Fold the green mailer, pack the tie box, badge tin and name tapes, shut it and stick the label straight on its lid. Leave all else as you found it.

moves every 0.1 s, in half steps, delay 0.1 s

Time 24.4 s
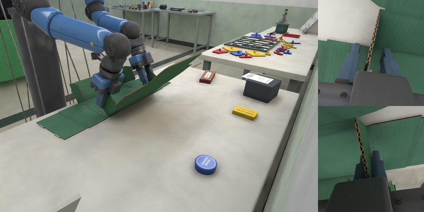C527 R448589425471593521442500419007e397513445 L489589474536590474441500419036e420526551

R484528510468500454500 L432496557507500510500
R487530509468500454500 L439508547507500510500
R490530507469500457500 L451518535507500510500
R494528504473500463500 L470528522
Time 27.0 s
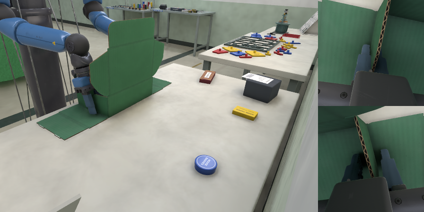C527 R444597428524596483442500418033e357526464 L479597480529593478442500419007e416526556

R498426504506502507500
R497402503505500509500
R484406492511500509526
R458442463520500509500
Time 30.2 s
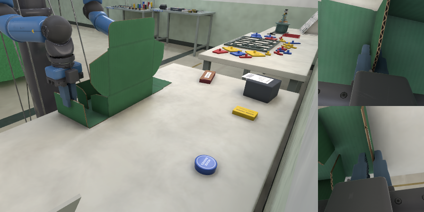C527 R426584415500600499441499419007e361525461 L479597480530593478442500419007e416525556

R502514501499498502500
hold
R502512501502500501500
R503500503498500499500
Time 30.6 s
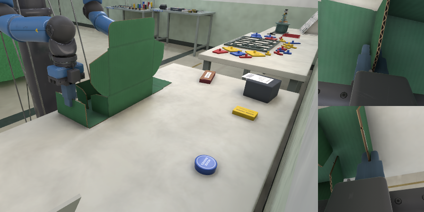C527 R426584415498600496441495419002e361525461 L479597480530593478442500419007e416525556

R506484507492500498500
R512464512487498499500
R516454518485498495500
R521452525484498491500 L504512502
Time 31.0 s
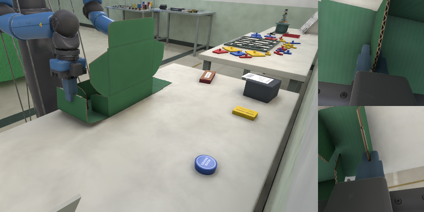C527 R427579416496599488441488420002e360526462 L479597480530593478442500419007e416526556

R526452530488496488500
R529458533493496486500
R529466538496496485500
R529476538496496485500
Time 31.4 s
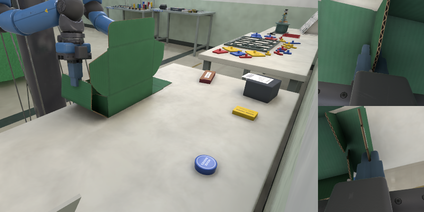C527 R431569422502598479441484421003e358526464 L479597480530593478442499419007e416525556

R523486531497496488500
R505504504506498492500
R485520480515498496540
R476532467518500499540
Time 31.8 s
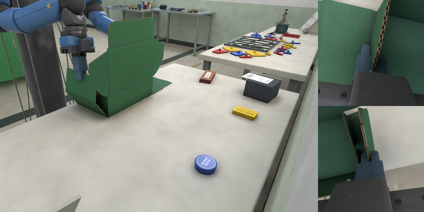C527 R433566425507597478441486420004e356526464 L479597480530593478442499419007e416525556

R475538464519500502540
R481522469523500497540
R487496476529500489540
R488468474531500475537
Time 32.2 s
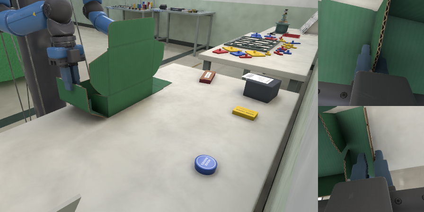C527 R428571418509599492441498419022e356526464 L479597480530593478442499419007e416526556

R488454468535500463500
R473474453542500462500
R459502435545500465500
R461530440545500470500
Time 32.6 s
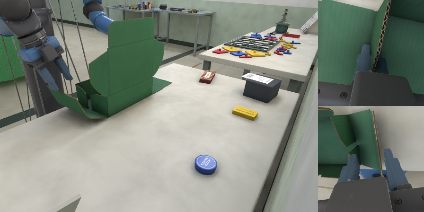C527 R423565409534592520446537424047e358526462 L479597480530593478442499419007e416526556

R475560460541498477500
R486580478539494483500
R501580498535492485500
R514574517531492490500
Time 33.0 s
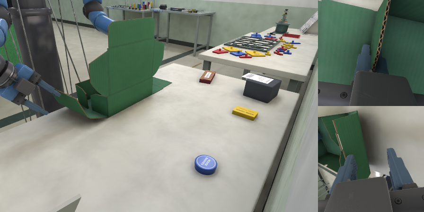C527 R418578401548573548457568440052e362524448 L479597480530593478442499419007e416525556

R516562523525492494500
R509534515512496497500
hold
R501502503
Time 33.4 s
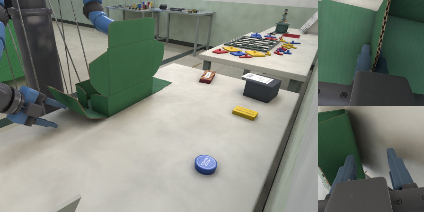C527 R420589404549563561463578449052e366521438 L479597480530593478442499419007e416525556

hold
hold
R523500532511498494500
R545500565523496489500
